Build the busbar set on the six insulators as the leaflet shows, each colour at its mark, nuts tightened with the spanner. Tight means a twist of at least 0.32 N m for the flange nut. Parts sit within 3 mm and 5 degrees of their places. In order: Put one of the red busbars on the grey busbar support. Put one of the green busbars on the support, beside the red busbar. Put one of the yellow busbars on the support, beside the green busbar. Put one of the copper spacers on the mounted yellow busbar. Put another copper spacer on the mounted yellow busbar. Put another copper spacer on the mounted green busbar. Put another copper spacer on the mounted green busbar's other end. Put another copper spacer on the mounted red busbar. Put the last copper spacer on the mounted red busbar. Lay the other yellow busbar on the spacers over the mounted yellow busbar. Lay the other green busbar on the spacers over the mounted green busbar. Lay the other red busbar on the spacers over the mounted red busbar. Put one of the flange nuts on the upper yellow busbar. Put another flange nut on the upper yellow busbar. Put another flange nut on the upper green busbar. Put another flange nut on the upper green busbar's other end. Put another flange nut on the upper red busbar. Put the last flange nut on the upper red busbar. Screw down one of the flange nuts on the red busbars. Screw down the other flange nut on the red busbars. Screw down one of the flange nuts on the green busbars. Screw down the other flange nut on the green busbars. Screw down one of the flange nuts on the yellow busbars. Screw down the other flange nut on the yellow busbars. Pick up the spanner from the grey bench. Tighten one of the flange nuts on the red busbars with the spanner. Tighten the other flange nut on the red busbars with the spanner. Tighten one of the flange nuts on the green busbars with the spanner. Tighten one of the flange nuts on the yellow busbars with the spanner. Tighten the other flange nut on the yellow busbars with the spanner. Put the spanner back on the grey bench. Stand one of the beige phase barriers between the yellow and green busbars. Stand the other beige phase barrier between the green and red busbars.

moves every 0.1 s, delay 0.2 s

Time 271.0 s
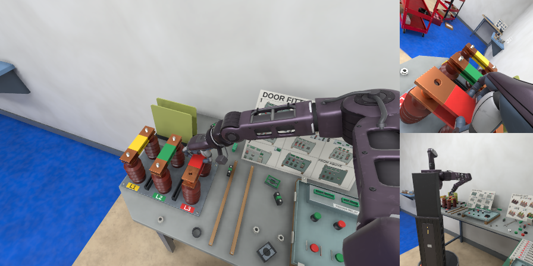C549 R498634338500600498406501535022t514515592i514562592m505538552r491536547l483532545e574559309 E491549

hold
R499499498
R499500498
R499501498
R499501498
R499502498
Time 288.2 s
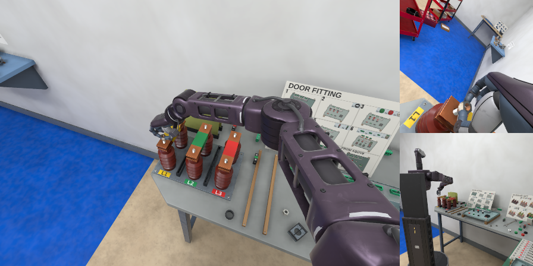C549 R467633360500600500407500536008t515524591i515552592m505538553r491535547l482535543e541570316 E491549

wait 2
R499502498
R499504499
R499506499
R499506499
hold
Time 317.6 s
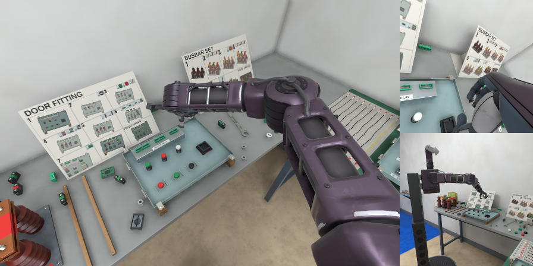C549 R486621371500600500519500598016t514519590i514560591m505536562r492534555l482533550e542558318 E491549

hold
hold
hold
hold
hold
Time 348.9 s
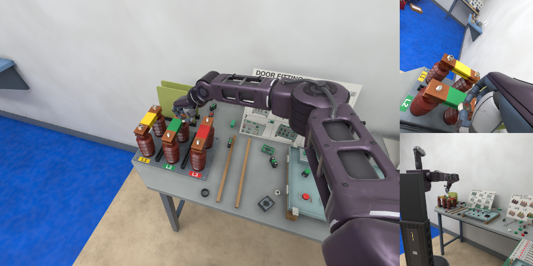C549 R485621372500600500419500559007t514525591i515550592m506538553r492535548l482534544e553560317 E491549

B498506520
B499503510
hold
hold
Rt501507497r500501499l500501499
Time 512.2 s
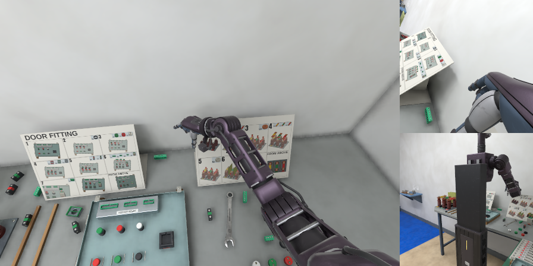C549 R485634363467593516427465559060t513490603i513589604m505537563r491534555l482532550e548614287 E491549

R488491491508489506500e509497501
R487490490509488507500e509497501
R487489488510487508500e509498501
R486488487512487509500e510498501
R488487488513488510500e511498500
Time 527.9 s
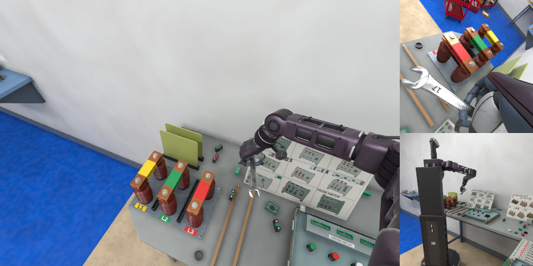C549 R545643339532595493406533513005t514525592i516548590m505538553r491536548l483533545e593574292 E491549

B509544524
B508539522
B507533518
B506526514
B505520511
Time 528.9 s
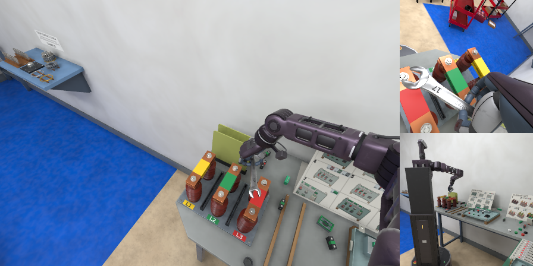C549 R545643339532595493406532513005t514525592i516548590m505538553r491536548l483533545e592574292 E491549

hold
hold
hold
hold
hold
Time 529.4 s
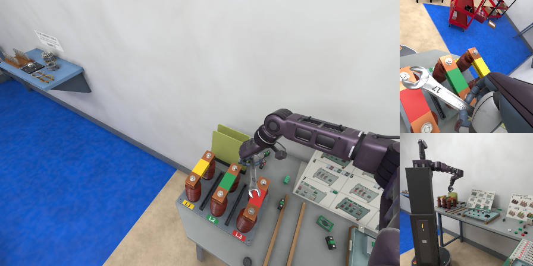C549 R544643339532595493406532513005t514525592i516548590m505538553r491536548l483533545e592574293 E491549

R497512497
R495524495499500500500
R494529494
R495525496
R497521497
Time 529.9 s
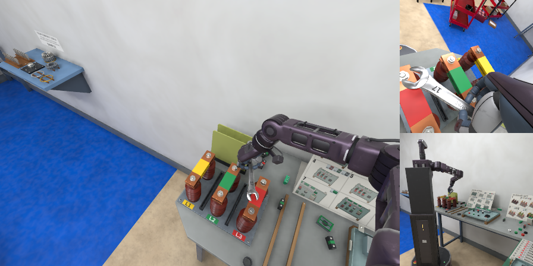C549 R543651338532595492406532513005t514525592i516548590m505538553r491536548l483533545e590578293 E491549

R498518498
R499511499
hold
hold
hold
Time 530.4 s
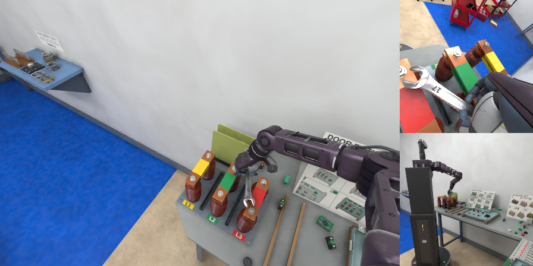C549 R542658337532595492406532513005t514525592i516548590m505538553r491536548l483533545e587581293 E491549

hold
hold
R500498499
hold
R499498499
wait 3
R499499497
R499499495
R499499495
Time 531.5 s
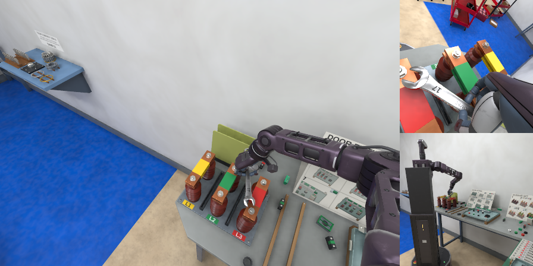C549 R542658337532595492406532513005t514525592i516548590m505538553r491536548l483533545e588581293 E491549

hold
hold
hold
R499499497
R500499495
R500500494
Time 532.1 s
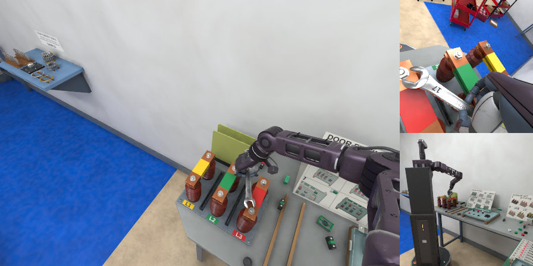C549 R542658336532595492406532513005t514525592i516548590m505538553r491536548l483533545e588581292 E491549

R500499494
hold
hold
hold
R499500496
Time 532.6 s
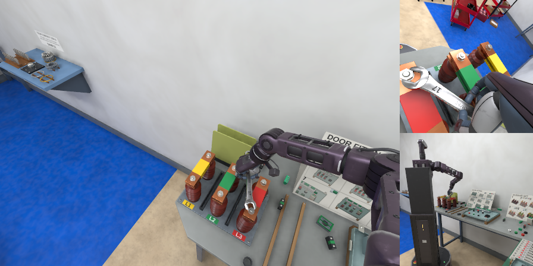C549 R543658334532595492406532513005t514525592i516548590m505538553r491536548l483533545e589581292 E491549

R500501493
R501501490500501500500
R501500491
R501499494
hold
hold
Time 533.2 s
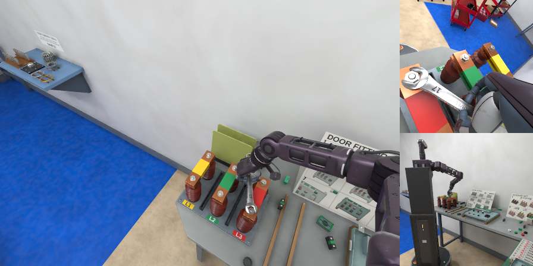C549 R543659331531595492406532514005t514525592i516548590m505538553r491536548l483533545e591581290 E491549

hold
R505500498500507499500
R511500498500514499500
R515500497500518500500
R514499496500518500500
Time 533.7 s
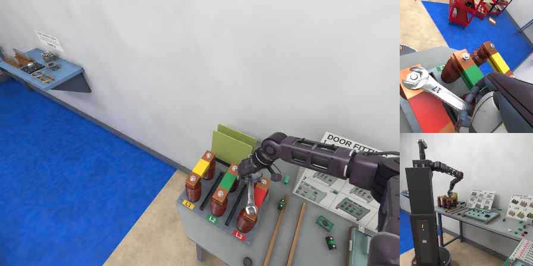C549 R546659331531594489408533522005t514525591i516548590m505538553r491536548l483533545e593580288 E491549

R509499496500512500500
hold
hold
R500500499
hold
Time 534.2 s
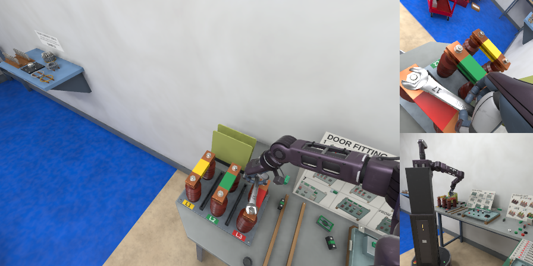C549 R549659330529594484413533537005t514525591i515549590m505538553r491536548l483533545e596579286 E491549

hold
R505499497500507500500
R511500495500514500500
R514500493501518500500
R513500493501517500500
R508499494500511500500
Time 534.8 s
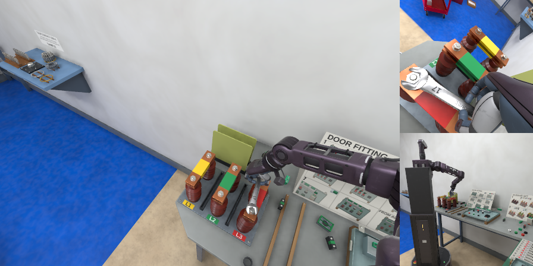C549 R553659329526594480420533550005t514525591i515549590m505538553r491536548l483533545e598578283 E491549

hold
hold
hold
R504500496500505500500
R507500494500509500500
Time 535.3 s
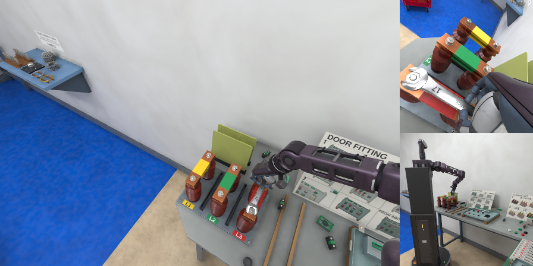C549 R555659328524594477425533557005t514526591i515549590m505538553r491536548l483533545e600577281 E491549

R509500493500512500500
R509500492500511500500
R506500494500508499500
hold
hold
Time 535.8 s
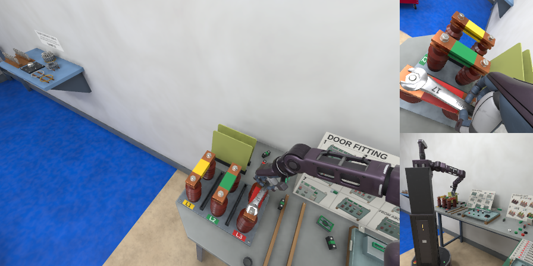C549 R558659326520595474434532568005t514526591i515549590m505538553r491536548l483533545e602576278 E491549

hold
R505500494500506500500
R508500491500511500500e506493494
R508499491500510500500
hold
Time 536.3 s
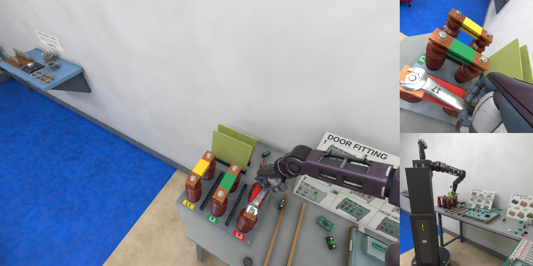C549 R559659325518594473439533572005t514526591i515549590m505538553r491536548l483533545e603575277 E491549

R502500497
hold
hold
R503500495500505500500
R506500492500508500500
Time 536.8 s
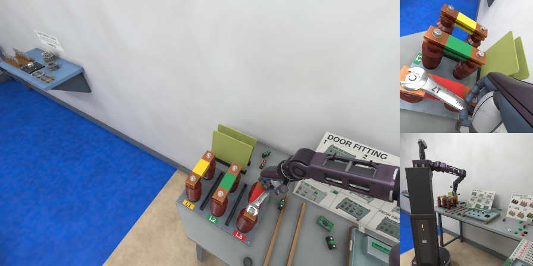C549 R560659324516594472443533576005t514526591i515550590m505538553r491536548l483533545e604574276 E491549

R505500493500507500500
hold
R502500496
hold
hold
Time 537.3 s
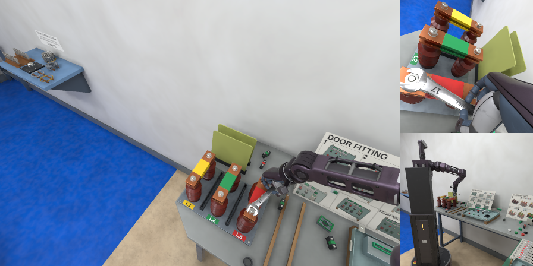C549 R561659322514595471449532580005t514526591i515550590m505538553r491536548l483533545e605574275 E491549

R498500500500494499500
R495499503500488499500
R495499504500490500500
hold
hold
hold
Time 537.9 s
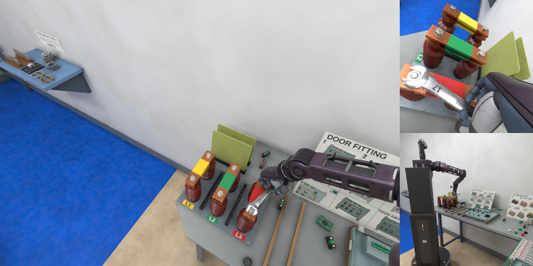C549 R559659324517594472441533574005t514526591i515549590m505538553r491536548l483533545e603575277 E491549

R498499499
R499499500
R500499502500499500500
R501499505500498500500
R501499505
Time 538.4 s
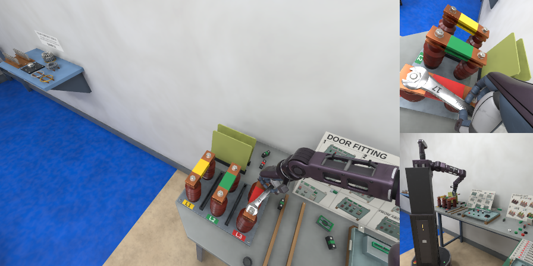C549 R559659324517594472441533574005t514526591i515549590m505538553r491536548l483533545e603575277 E491549

R501499504
hold
hold
hold
R501498502
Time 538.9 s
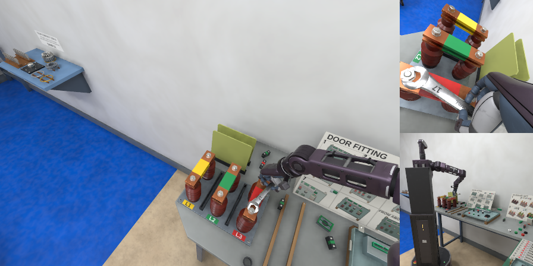C549 R560659326518594472440533573005t514526591i515549590m505538553r491536548l483533545e602575278 E491549

R503498505
R504498508
R504496509
R505487509
R507478512
R515481524501501499500
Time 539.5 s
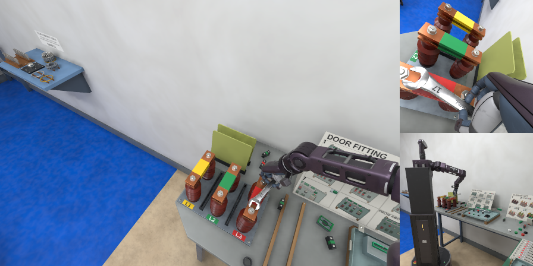C549 R562658329518594472440533573005t514526591i515549590m505538553r491536548l483533545e602574279 E491549

R523490538
R528497546
R528499547500501500500
R522503537
R514507524501501499500
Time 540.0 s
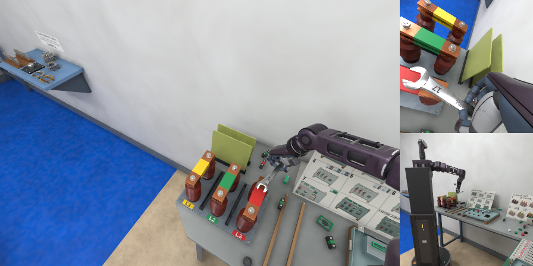C549 R572652346518594473441533574005t514526591i515549590m505538553r491536548l483533545e597575286 E491549

R507512511
R503515503
R500511500
R499504499
hold
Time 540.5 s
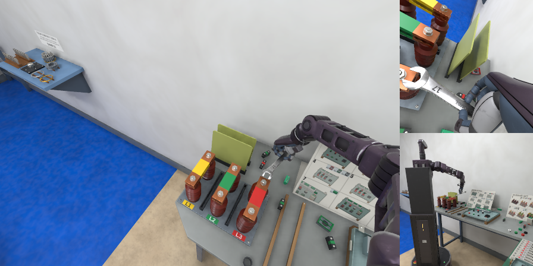C549 R578657355518595473442533574005t514526591i515549590m505538553r491536548l483533545e590580291 E491549

hold
R498499497499500500500
R496499496498499501500
hold
R498498498
hold
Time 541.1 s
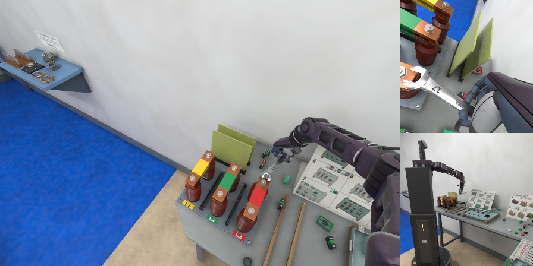C549 R578658354518594472441533574005t514526591i515549590m505538553r491536548l483533545e590581291 E491549

hold
R498498497
R497498496
R496499494
R496499494
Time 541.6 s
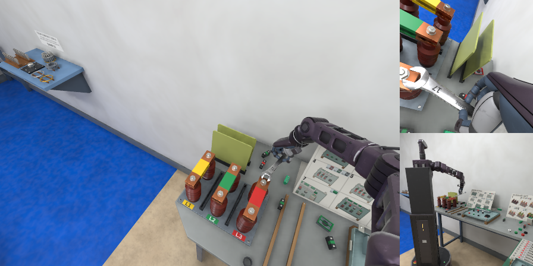C549 R577658353517594471441533573005t514526591i515549590m505538553r491536548l483533545e591580291 E491549

hold
hold
hold
R497499496
R495500493500500501500
R494500491
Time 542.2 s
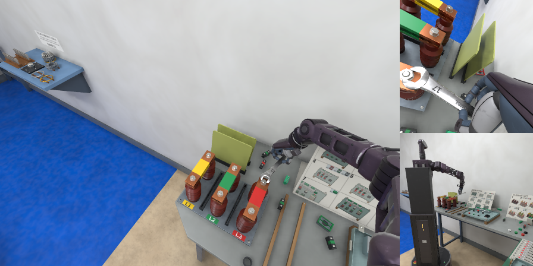C549 R576658352518594471441533573005t514526591i515549590m505538553r491536548l483533545e592580289 E491549

R494500492
R496499495500499500500
R497499497
hold
hold
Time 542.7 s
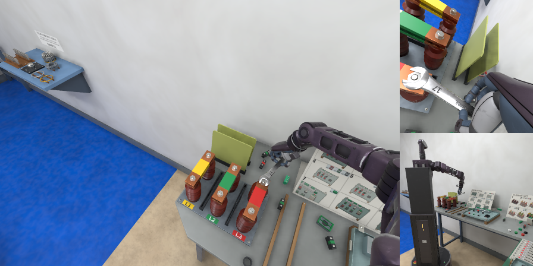C549 R574658350517594472440533573005t514526591i515549590m505538553r491536548l483533545e593580288 E491549

hold
R503499494501507500500
R507499490501515500500e511492491
R509500486500519500500
R508499486500518500500
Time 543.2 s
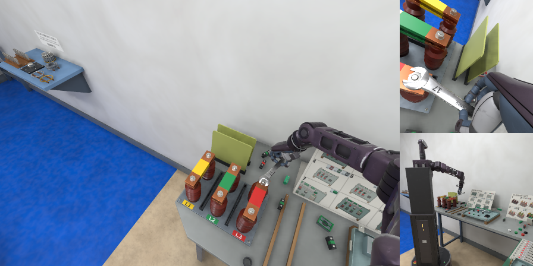C549 R576658348514595471447532578005t514526591i515549590m505538553r491536548l483533545e595578286 E491549

R504499490500511500500
hold
R499500498500501500500
hold
hold
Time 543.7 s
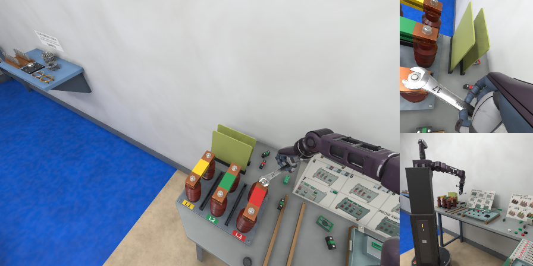C549 R578658345509595469461532586005t514526591i515549590m505538553r491536548l483533545e598576283 E491549

R502499492500508500500
R505499486500516500500
R506499481500521499500
R505499482500520499500
R503500487500513500500
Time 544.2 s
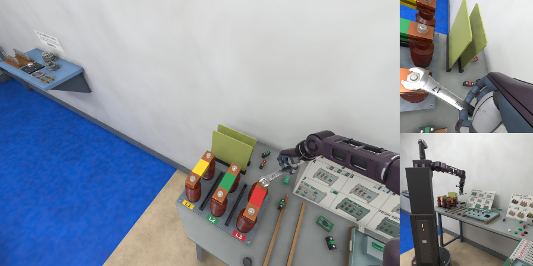C549 R579659341504594467473532591005t514526591i515549590m505538553r491536548l483533545e601575279 E491549

hold
R499499497500501500500
hold
R499499498
R500499495500504500500
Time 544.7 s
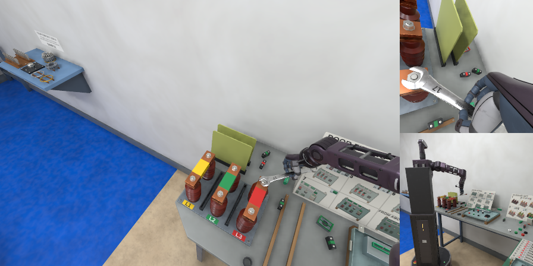C549 R580659338499594467488533594005t514526591i515549590m505538553r491536548l483533545e603574277 E491549

R501499488500512500500
R501499482500519499500
R501500479500521499500
R500499483500517500500
R499500489500510500500
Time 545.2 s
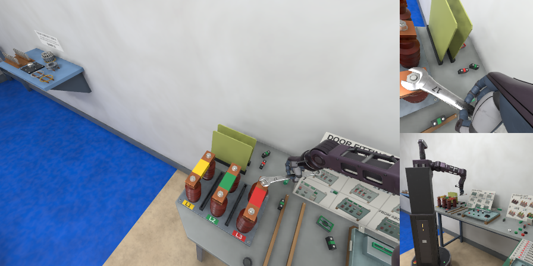C549 R581659334494594468505533594005t514526591i515549590m505538553r491536548l483533545e605572273 E491549

hold
R499500496
hold
hold
R499499493500504500500
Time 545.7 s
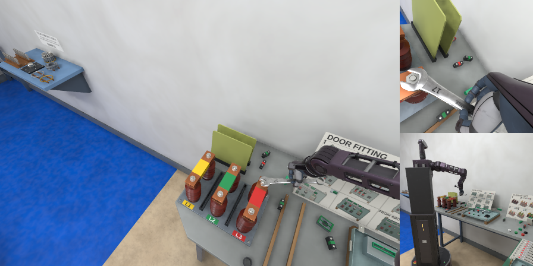C549 R581659331489594469516532593005t514526591i515550590m505538553r491536548l483533545e606572272 E491549

R499500489500508500500
R498500487500511500500
R498500487500511500500
R498499490
R498500493499503499500
Rl500499501
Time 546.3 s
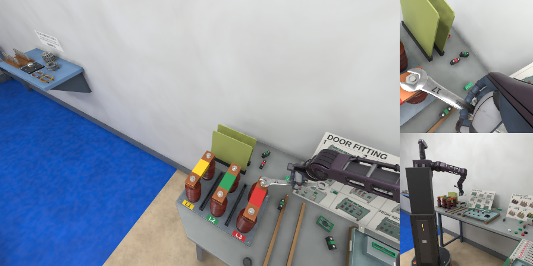C549 R580659328485594471529532590005t514527591i515550590m505538553r491536548l483533545e607571270 E491549

hold
R499499496
R498499494500503500500
R497499490500508500500
R497500488500509500500
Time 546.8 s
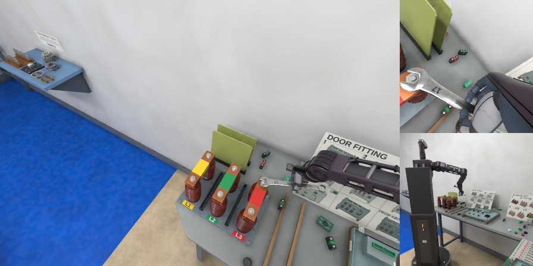C549 R580659327485594471532533589005t514527591i515550590m505538553r491536548l482532546e607571270 E491549

hold
hold
hold
R499500500500494500500
R500500504500489500500
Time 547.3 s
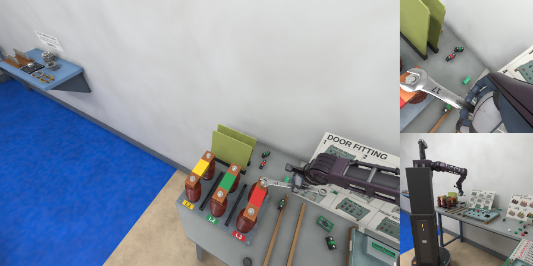C549 R580659326482594472539533586005t514527591i515550590m505538553r491536548l482532546e608571269 E491549

R500499504500491500500
hold
hold
hold
hold
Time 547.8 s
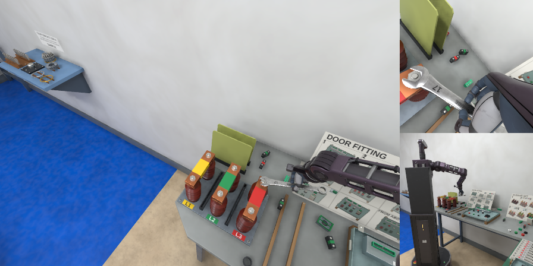C549 R580659328485594470530533590005t514526591i515549590m505538553r491536548l482532546e607571271 E491549

R499499500
R499500500
hold
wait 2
R500499501500499500500
R503498501500498500500
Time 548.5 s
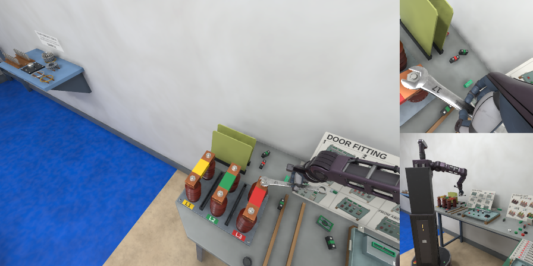C549 R580659328485594470529533590005t514526591i515549590m505538553r491536548l482532546e607571271 E491549

R505498501
R506498500
hold
hold
hold
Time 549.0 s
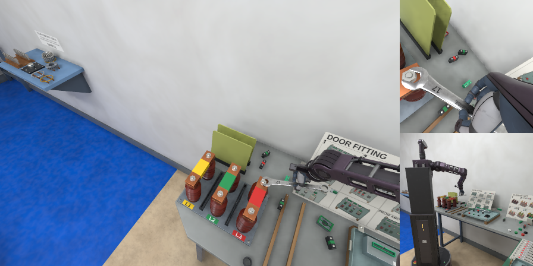C549 R583659328485594470528533590005t514526591i515549590m505538553r491536548l482532546e607571271 E491549

R502499499
R505499499
R508498500
R509496501
R506485504500499499500
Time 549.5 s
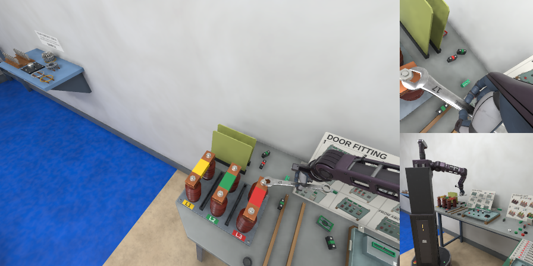C549 R585659328485594470528533590005t514526591i515549590m505538553r491536548l482532546e608570270 E491549

R503475509500497499500
R502472525500494500500
R503478541500490500500
R504481551500488500500
R504483552499487500500e479508535
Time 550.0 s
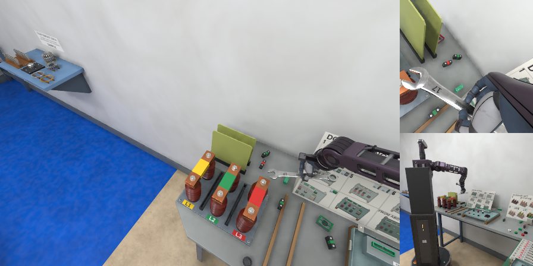C549 R588648341489594469519533593005t514525591i515549590m505538553r491536548l482532546e607569273 E491549

R504485544499489500500
R502488533500492499500
R501492517501495499500
hold
hold
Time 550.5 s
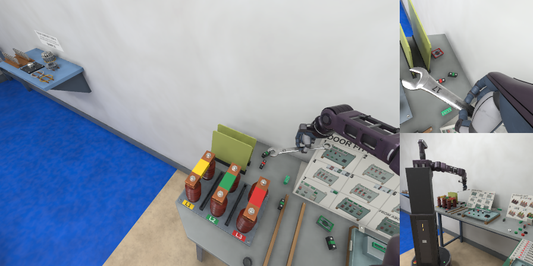C549 R590643357494594466506534594005t514526591i515549590m505538553r491536548l482532546e598572286 E491549

hold
hold
hold
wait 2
R499499498
hold
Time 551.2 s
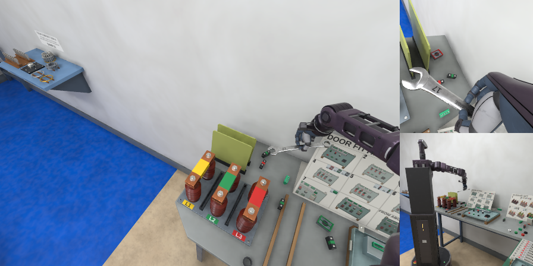C549 R590643357494594467505533594005t514525591i515549590m505538553r491536548l482532546e598572286 E491549

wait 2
B501501499
B503506494
B505513487
B509521480
B512528474
B515535468
